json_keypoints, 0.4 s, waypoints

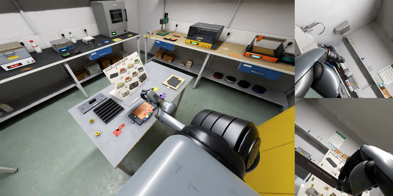R 491 -372 155, 86 11 -50, 50 6 86, 0, tips 15 31 125, 23 43 114, 6 45 115, -13 37 59. L 297 522 451, 83 -53 15, -54 -84 1, 96, tips 17 13 122, 29 -106 123, 6 -107 125, -18 -107 121. Base. Head -44 47. Camera 107 -55 664, 49 -47 -73, -69 -72 0
{"right": {"points": [388.1, -385.0, 215.1, 485.9, -372.8, 145.9, 495.9, -371.6, 163.2], "thumb": [15.3, 31.3, 124.5], "index": [23.4, 43.1, 114.2], "middle": [5.6, 44.8, 114.8], "ring": [-13.0, 37.2, 59.0]}, "left": {"points": [196.4, 585.2, 432.8, 265.4, 472.6, 451.2, 327.7, 570.5, 450.4], "thumb": [16.8, 12.6, 122.0], "index": [29.1, -106.0, 123.5], "middle": [5.6, -106.9, 124.6], "ring": [-18.0, -107.0, 121.0]}, "base": [0.0, 0.0, 0.000], "head": [-0.768, 0.823]}

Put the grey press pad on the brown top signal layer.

{"right": {"points": [305.3, -424.2, 109.1, 418.6, -410.0, 70.7, 423.3, -409.4, 90.1], "thumb": [17.3, 55.7, 116.4], "index": [22.4, 34.6, 108.6], "middle": [5.6, 37.2, 109.7], "ring": [-13.1, 37.7, 59.8]}, "left": {"points": [197.0, 584.5, 432.9, 266.0, 472.0, 451.2, 328.3, 569.8, 450.5]}}
